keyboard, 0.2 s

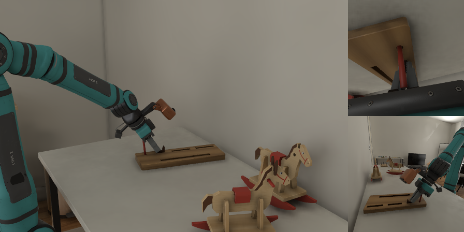R -67 608 1503, 51 84 17, -31 0 95, 5. Camera 1410, 0 30 95, 100 0 0

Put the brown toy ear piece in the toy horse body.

> x5
